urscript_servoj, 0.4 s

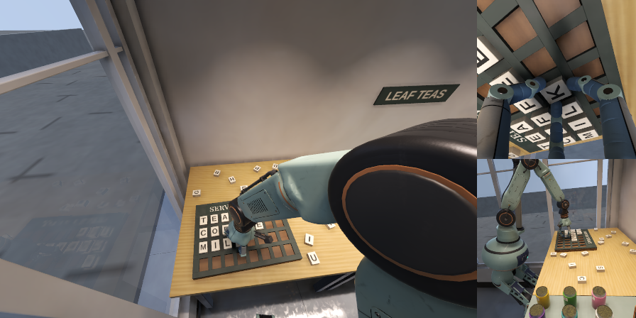R joints -35 18 124 -10 25 -92, 304 244 39, 3 7 -100, -71 70 2, 35, tips 0 -25 146, 22 12 146, -23 13 146. Torso joints 173. Base. Camera 62 220 671, 74 9 -66, 12 -99 0
servoj([-0.6135, 0.3172, 2.1670, -0.1734, 0.4410, -1.6100])
rq_move(192)
set_thumb([0.000, -0.025, 0.146])
set_index([0.022, 0.012, 0.146])
set_middle([-0.023, 0.013, 0.146])
set_torso([0.173])
set_base([0.000, 0.000, 0.0000])

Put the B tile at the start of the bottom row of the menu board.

servoj([-0.6002, 0.2982, 2.1042, -0.1565, 0.5277, -1.6136])
rq_move(181)
set_thumb([0.000, -0.028, 0.146])
set_index([0.025, 0.014, 0.146])
set_middle([-0.024, 0.014, 0.146])
